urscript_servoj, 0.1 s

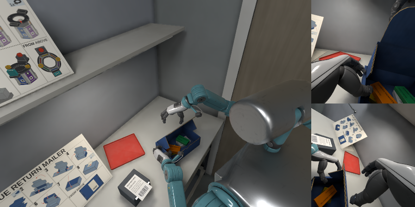R joints 71 16 -48 108 48 -90 17, 518 -5 246, 14 0 -99, 66 74 10, 72, tips 15 4 125, 21 90 126, 4 90 125. L joints 6 13 -25 121 -6 -49 80, 498 70 80, 44 -69 -58, -87 -48 -9, 41, tips 16 -19 125, 21 -75 125, 4 -75 125. Torso joints 271. Base. Camera 18 421 881, 66 -43 -61, -59 -81 -6
servoj([1.2425, 0.2806, -0.8332, 1.8835, 0.8352, -1.5700, 0.2986]) # right
rq_move(65) # right
set_thumb([0.015, 0.004, 0.125]) # right
set_index([0.021, 0.090, 0.126]) # right
set_middle([0.004, 0.090, 0.125]) # right
servoj([0.1024, 0.2204, -0.4444, 2.1194, -0.1132, -0.8550, 1.3960]) # left
rq_move(146) # left
set_thumb([0.016, -0.019, 0.125]) # left
set_index([0.021, -0.075, 0.125]) # left
set_middle([0.004, -0.075, 0.125]) # left
set_torso([0.271])
set_base([0.000, 0.000, 0.0000])

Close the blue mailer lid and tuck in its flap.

servoj([1.2192, 0.2808, -0.8487, 1.9278, 0.8113, -1.5776, 0.3313]) # right
rq_move(64) # right
set_thumb([0.015, 0.003, 0.125]) # right
servoj([0.1081, 0.2291, -0.4568, 2.1043, -0.1224, -0.8468, 1.4155]) # left
set_thumb([0.015, -0.019, 0.125]) # left
set_base([0.000, 0.000, 0.0001])
